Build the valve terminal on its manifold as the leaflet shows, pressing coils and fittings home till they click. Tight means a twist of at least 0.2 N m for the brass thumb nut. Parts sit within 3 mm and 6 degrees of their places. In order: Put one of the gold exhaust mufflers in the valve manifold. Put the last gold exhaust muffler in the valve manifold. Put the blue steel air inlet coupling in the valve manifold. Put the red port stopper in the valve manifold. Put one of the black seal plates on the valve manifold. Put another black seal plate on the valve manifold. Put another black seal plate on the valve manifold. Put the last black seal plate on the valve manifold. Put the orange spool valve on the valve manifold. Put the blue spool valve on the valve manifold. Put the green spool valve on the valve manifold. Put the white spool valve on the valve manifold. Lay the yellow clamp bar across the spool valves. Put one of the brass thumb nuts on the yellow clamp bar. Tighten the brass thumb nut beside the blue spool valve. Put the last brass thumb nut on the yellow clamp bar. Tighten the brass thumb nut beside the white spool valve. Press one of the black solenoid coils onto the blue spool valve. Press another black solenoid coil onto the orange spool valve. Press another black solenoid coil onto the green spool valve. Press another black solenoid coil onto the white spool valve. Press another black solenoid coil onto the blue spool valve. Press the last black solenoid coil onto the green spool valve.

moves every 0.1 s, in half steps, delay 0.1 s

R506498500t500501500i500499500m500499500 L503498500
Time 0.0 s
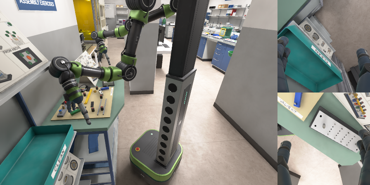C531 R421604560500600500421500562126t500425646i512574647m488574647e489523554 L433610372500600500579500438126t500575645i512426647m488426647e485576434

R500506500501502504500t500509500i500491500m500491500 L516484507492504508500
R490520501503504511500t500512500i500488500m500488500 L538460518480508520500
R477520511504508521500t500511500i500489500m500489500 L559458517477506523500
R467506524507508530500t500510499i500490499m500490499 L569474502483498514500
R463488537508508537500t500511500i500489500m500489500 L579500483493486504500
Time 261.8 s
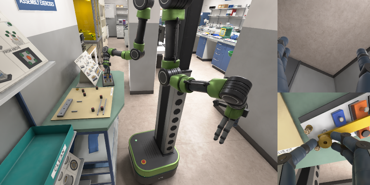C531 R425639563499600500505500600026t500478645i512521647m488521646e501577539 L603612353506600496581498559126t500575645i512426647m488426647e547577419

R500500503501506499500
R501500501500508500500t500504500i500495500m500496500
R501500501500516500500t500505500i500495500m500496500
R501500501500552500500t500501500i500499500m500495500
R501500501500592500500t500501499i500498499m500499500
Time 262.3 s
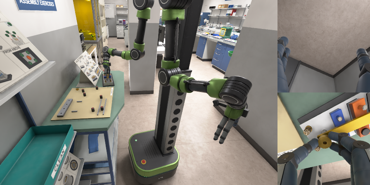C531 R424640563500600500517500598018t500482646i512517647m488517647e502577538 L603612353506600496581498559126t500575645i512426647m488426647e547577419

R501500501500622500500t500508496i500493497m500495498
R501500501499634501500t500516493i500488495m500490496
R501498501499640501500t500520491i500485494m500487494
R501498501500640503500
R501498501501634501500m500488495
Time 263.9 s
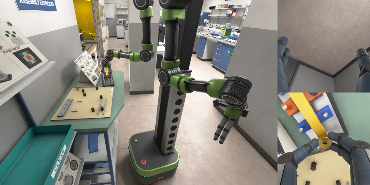C531 R424640564500600500599500486017t500482645i512516647m488516646e521577529 L603612353506600496581498559126t500575645i512426647m488426647e547577419

R503498500500412500500t500497500i500503500m500503500
R501500499500384500500
R499500499499368501500
R499498499499360501500t500501499
R499498501499358501500
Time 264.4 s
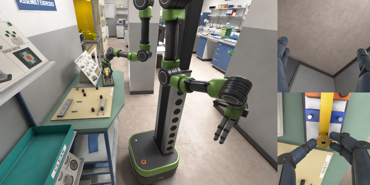C531 R425640563501600501580499561023t500479645i512519647m488519646e513577531 L603612353506600496581498559126t500575645i512426647m488426647e547577419

R499498501499358501500i500501500m500501500
R501498501497362500500t500499501i500502500
R501498501497398500500m500501500
Rt500499501m500501500
R503498500500478497500
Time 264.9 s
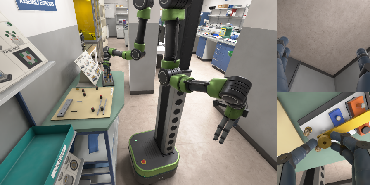C531 R425640563499600500508500600025t500478645i512521647m488520646e501577538 L603612353506600496581498559126t500575645i512426647m488426647e547577419

R503498500500494497500
hold
hold
R501500501500504500500t500505500i500495500m500496500
R499500501500506500500
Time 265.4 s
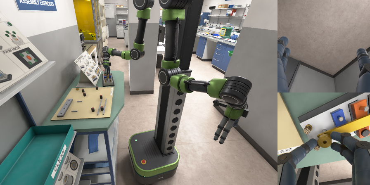C531 R425639563500600500506500600024t500479645i512520647m488520646e500577539 L603612353506600496581498559126t500575645i512426647m488426647e547577419

R500500500500508500500t500505500i500495500
R501500501500516500500t500502500i500495500m500496500
R501500501500552500500i500499499m500501500
R500500503500592500500t500508497i500494498m500495499
R501500501500622500500t500515493i500490495m500490496
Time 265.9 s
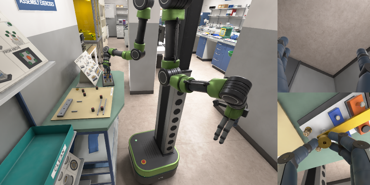C531 R424640563501600500532500595017t500482646i512516646m488517646e504577537 L603612353506600496581498559126t500575645i512426647m488426647e547577419

R501498501500634500500t500520491i500486495m500486495
R501498501500640503500
R501498501500640503500
R503498503500634503500i500487495
R503498503500626503500
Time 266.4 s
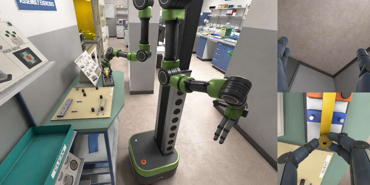C531 R424640564502600499597499526014t500484645i512515646m488515646e517577530 L603612353506600496581498559126t500575645i512426647m488426647e547577419

R501496501501596504500
R501496501503556503500
R501496501503524503500
hold
hold
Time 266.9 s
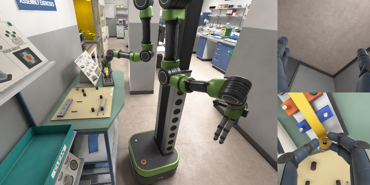C531 R424640564500600500599500484014t500484645i512515646m488515646e521577529 L603612353506600496581498559126t500575645i512426647m488426647e547577419

hold
R501496501500496500500t500512495i500491497m500492497
R503498500500488500500t500503499i500498499m500498499
R503498500500456500500t500499500i500501500m500501500
R503498500500420500500t500498500i500502500m500502500
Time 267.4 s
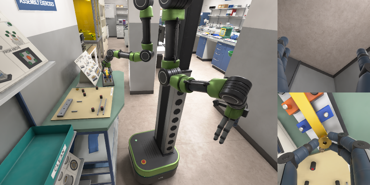C531 R424640564500600500600500492017t500482645i512516646m488516646e521577529 L603612353506600496581498559126t500575645i512426647m488426647e547577419

R503498500500388500500t500497500i500503500m500504500
R501498499500370500500
R500498500499360501500
R499498501499358501500t500501499
R499498501497358500500i500501500
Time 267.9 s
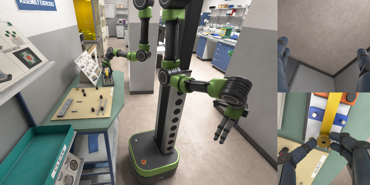C531 R425640564500600501569499573023t500479645i512519646m488520646e511577533 L603612353506600496581498559126t500575645i512426647m488426647e547577419

R500500500497358500500t500499500i500502500
R500498500497390500500t500499500
R501498499499434499500i500501500
Rm500501500
hold
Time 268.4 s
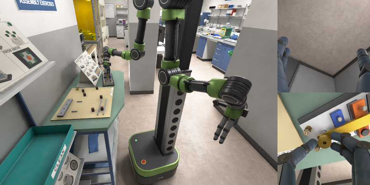C531 R425640563499600500506500600025t500478645i512521646m488520646e501577538 L603612353506600496581498559126t500575645i512426647m488426647e547577419

hold
hold
R500500503499504499500t500503500i500495500m500496500
R500500503500506500500
R501500501500508500500t500503500
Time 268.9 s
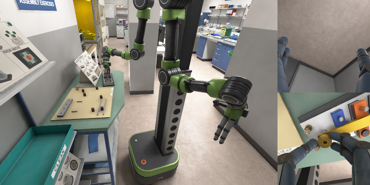C531 R425640563500600500507500600021t500480645i512518647m488518646e500577539 L603612353506600496581498559126t500575645i512426647m488426647e547577419

R503500500500516500500t500503501i500495500m500496501
R501500501500552500500t500503501i500499500
R501500501500592500500t500499500m500501500
R501500501500622500500t500507497i500495498m500495498
R501500501499634501500t500514494i500489496m500490496
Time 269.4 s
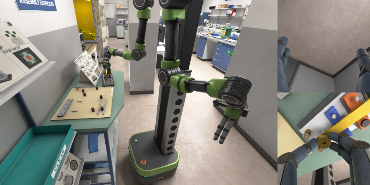C531 R424640564501600501548499588018t500481645i512516647m488517647e507577535 L603612353506600496581498559126t500575645i512426647m488426647e547577419

R501498501500640503500t500519491i500486494m500486494
R501498501500640503500t500518492
R501498501500634503500t500518492i500486495m500487495
R501496501500628503500
R501496501501596504500
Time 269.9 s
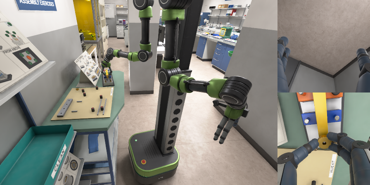C531 R424640564502600499600498508014t500483644i512514646m488514646e519577529 L603612353506600496581498559126t500575645i512426647m488426647e547577419

R500496500501556504500i500487495
hold
Rt500517493m500488495
Rt500512496i500491497m500492497
hold
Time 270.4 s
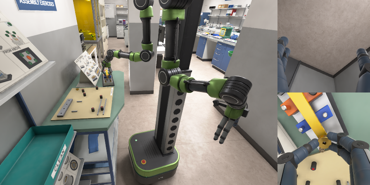C531 R424640564500600500599500484015t500483645i512515646m488515646e521577529 L603612353506600496581498559126t500575645i512426647m488426647e547577419

Rt500508497i500494498m500494498
R501498501500496500500t500502499i500498499m500498499
R501498501500484500500t500499500i500501500m500501500
R503498500501448499500t500498500i500502500m500502500
R501498499501412499500t500497500i500503500m500503500
R500500500500384500500
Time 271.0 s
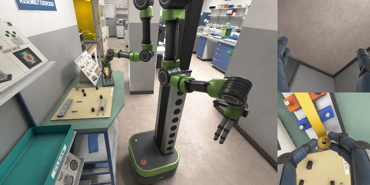C531 R425640564501600500600499508021t500479645i512517647m488517646e520577529 L603612353506600496581498559126t500575645i512426647m488426647e547577419

R500500500499368501500
R500500500499360501500t500500499
R499498501499358501500
R499498501497358500500i500502500m500502500
R500498500497362500500t500500501
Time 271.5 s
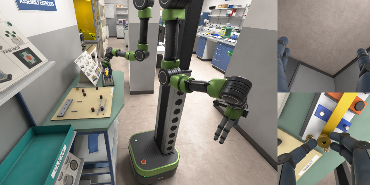C531 R425640563500600501549499587023t500479644i512519647m488519646e507577535 L603612353506600496581498559126t500575645i512426647m488426647e547577419

R503498500496398499500i500502500
R503498500t500499501m500501500
R503498500499478499500
hold
hold
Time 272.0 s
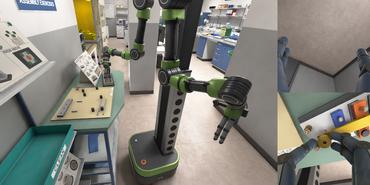C531 R425640563500600500506500600026t500478645i512521647m488521646e501577539 L603612353506600496581498559126t500575645i512426647m488426647e547577419

hold
R501500501501504499500t500505500i500495500m500495500
R501500501500506500500
R501500501500508500500t500505500i500495500
R501500501500516500500t500505500i500498500m500495500
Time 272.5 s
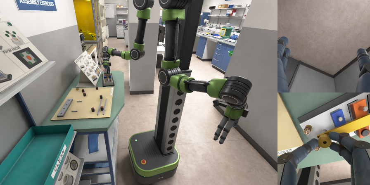C531 R425640563500600500508500600019t500482646i512518647m488517647e501577539 L603612353506600496581498559126t500575645i512426647m488426647e547577419

R501500501500552500500t500505498i500496498m500497499
R500500503500592500500t500509496i500492497m500493497
R500500503500622500500t500513494i500489496m500491496
R500498503500634500500t500514494
R500498503501640501500t500515494i500489496m500490497
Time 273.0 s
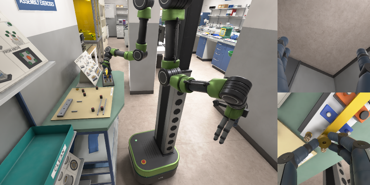C531 R424640563501600500565499576015t500483645i512516646m488515646e509577534 L603612353506600496581498559126t500575645i512426647m488426647e547577419

R500498503500640503500t500517493i500488496m500489496
R501498501500634503500t500517492i500487495m500488495
R503498503501628504500
R500498503501596504500
R500496503501556504500
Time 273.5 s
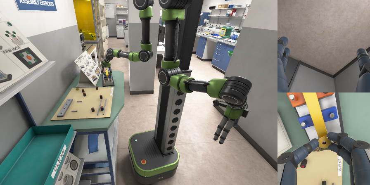C531 R424640564501600499600499494014t500483644i512515646m488514646e520577529 L603612353506600496581498559126t500575645i512426647m488426647e547577419

hold
Rt500514495i500490497m500491497
Rt500512496i500492497m500493498
Rt500513495i500491496m500492497
Rt500508497i500494498m500495498
R501498501500496500500t500502499i500498499m500498499
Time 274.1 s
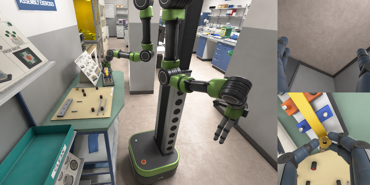C531 R424640564500600500599500484015t500483645i512516646m488515646e521577529 L603612353506600496581498559126t500575645i512426647m488426647e547577419

R503498500500482500500t500499500i500501500m500501500
R503498500500448500500t500498500i500502500m500502500
R503500500500412500500t500497500i500502500m500503500
R501500501500384500500i500502500
R500500500500368500500
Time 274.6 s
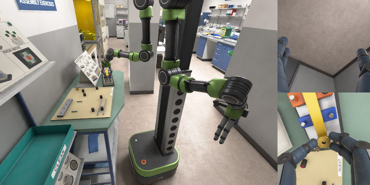C531 R425640564501600500597499525023t500479645i512519646m488518646e518577529 L603612353506600496581498559126t500575645i512426647m488426647e547577419

R500498500499360501500
R500498500499358501500t500501499
R500498500497358500500t500501500i500502500m500501500
R500498500497362500500
R500498500497398500500m500501500
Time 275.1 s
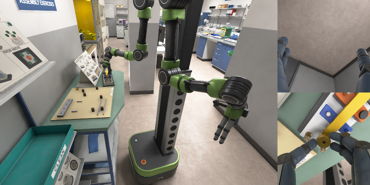C531 R425640563500600501530499595023t500479645i512520647m488519646e504577537 L603612353506600496581498559126t500575645i512426647m488426647e547577419

Rt500499500m500501500
R503498500499478499500m500501500
Rm500501500
Rt500499501
hold
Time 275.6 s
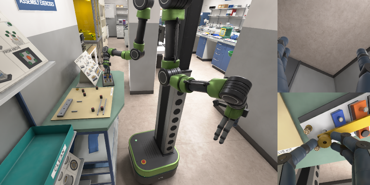C531 R425639563500600500505500600025t500478645i512521647m488521646e501577539 L603612353506600496581498559126t500575645i512426647m488426647e547577419

R501500501501502499500t500504500i500495500m500496500
R501500501500504500500t500505500
R501500501500508500500t500505500i500495500m500496500
R501500501500508500500t500505500i500495500m500495500
R501500501500528500500t500502499i500498499m500499499
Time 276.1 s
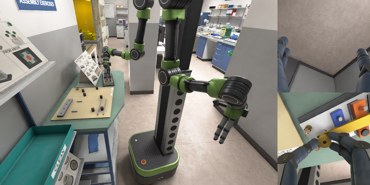C531 R425639563500600500509500600018t500482646i512517647m488517647e501577539 L603612353506600496581498559126t500575645i512426647m488426647e547577419

R501500501500568500500t500509496i500493497m500494498
R500502503500606500500t500516493i500488495m500489496
R500500503500628500500t500519491i500486494m500487495
R500498503500638500500i500486495
R500498503500640503500t500518492
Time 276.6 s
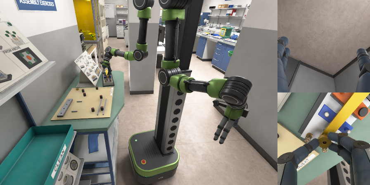C531 R424640563501600500570499571014t500484644i512515646m488515646e510577533 L603612353506600496581498559126t500575645i512426647m488426647e547577419

R501498504500638503500
R503498503501632504500
R503498503501618504500
R501498501501580504500
hold
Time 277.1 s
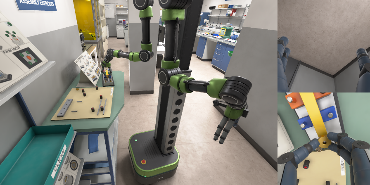C531 R424640564501600499600499490014t500484644i512515646m488515646e520577529 L603612353506600496581498559126t500575645i512426647m488426647e547577419

R501498501501516501500
Rt500515494i500489496m500490496
Rt500513495i500490497m500492497
Rt500512496i500491497
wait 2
R501498501
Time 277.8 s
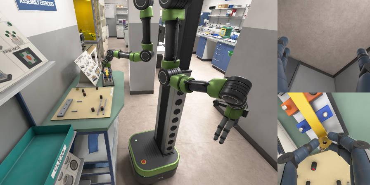C531 R424640564500600500599500483015t500483645i512515646m488515646e521577529 L603612353506600496581498559126t500575645i512426647m488426647e547577419

hold
R503498500
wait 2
R503498500500496500500t500509497i500493498m500494499
R504498501500488500500t500503499i500498499m500498499
R504498501499456499500t500499500i500501500m500501500
R503498500499420499500t500498500i500502500m500503500
R503498500500388500500t500498500i500504500m500504500
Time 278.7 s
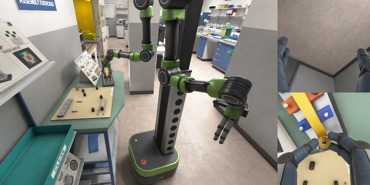C531 R425640564501600500600499497018t500481646i512516646m488516646e520577529 L603612353506600496581498559126t500575645i512426647m488426647e547577419

R501500499499370501500t500499499
R500498500499360501500t500500499
R499498501499358501500
R499498501499356501500
R500498500497358500500
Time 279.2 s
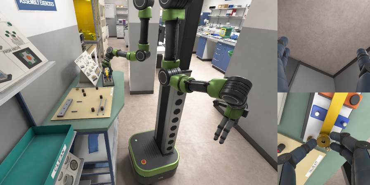C531 R425640563500600501561499580023t500479645i512520646m488519646e508577534 L603612353506600496581498559126t500575645i512426647m488426647e547577419

R500498500497390500500
R500496500496436499500i500501500
Rt500499500m500501500
hold
Rt500499501i500501500m500502501
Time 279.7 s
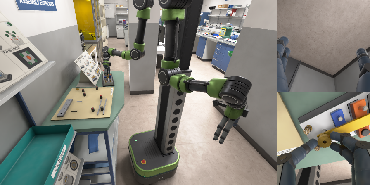C531 R425639563500600499506501600024t500479645i512520646m488520646e501577539 L603612353506600496581498559126t500575645i512426647m488426647e547577419

hold
R501500501t500504500i500495500m500496500
R501500501500504500500t500505500i500495500m500495500
R501502501500506500500t500505500i500495500m500495500
R501502501500508500500t500505500i500501500m500495500
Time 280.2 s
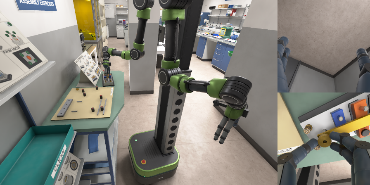C531 R425639563500600499507501600019t500481645i512518647m488517647e501577539 L603612353506600496581498559126t500575645i512426647m488426647e547577419

R500500500500520500500t500503499i500497499m500498499
R500500500501560499500t500509496i500492497m500494497
R499500501503598500500t500513494i500487496m500490496
R500500503501626501500i500489496
R500498503500636503500t500514494i500488496m500490496
